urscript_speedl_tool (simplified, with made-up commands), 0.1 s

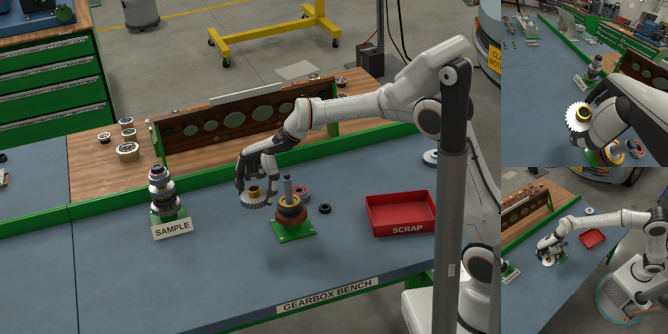R -115 1036 1517, -21 94 -26, -79 0 61, 51, tips 21 17 177, 20 115 178, 9 64 89, -14 61 79, -32 60 72. Base. Camera 1249, -6 53 85, 99 12 0

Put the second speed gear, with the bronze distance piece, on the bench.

speedl(in_tool([0.017, 0.014, 0.222, 0.06, -0.01, -0.19]), a=5)
rq_move(189)
set_thumb([0.000, 0.000, 0.000])
set_index([0.000, 0.000, 0.000])
set_middle([0.000, 0.000, 0.000])
set_ring([0.000, 0.000, 0.000])
set_little([0.000, 0.000, 0.000])
set_base([0.000, 0.000, 0.00])
